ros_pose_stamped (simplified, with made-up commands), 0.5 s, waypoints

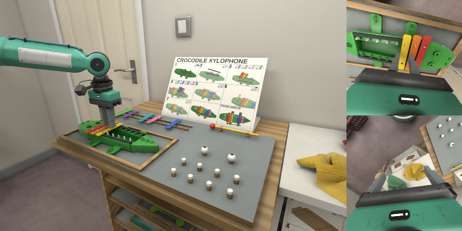R 577 -153 281, 0 0 -100, 10 100 0, 110. L 422 519 73, 0 0 -100, -30 95 0, 26. Base. Camera 197 -109 336, 60 71 -36, 76 -65 -4
right_pose: {position: {x: 0.5770, y: -0.1532, z: 0.2812}, orientation: {x: -0.049, y: -0.999, z: 0.001, w: 0.001}}
right_gripper: {position: 0.1100}
left_pose: {position: {x: 0.4216, y: 0.5193, z: 0.0726}, orientation: {x: -0.151, y: 0.989, z: 0.000, w: 0.002}}
left_gripper: {position: 0.0255}
base: {forward: 0.0000, left: 0.0000, turn_left: 0.000}

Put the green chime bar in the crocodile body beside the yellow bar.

right_pose: {position: {x: 0.5770, y: -0.1531, z: 0.2813}, orientation: {x: -0.049, y: -0.999, z: 0.000, w: 0.001}}
left_pose: {position: {x: 0.5417, y: 0.6750, z: 0.0825}, orientation: {x: -0.135, y: 0.991, z: 0.000, w: 0.002}}
left_gripper: {position: 0.0315}
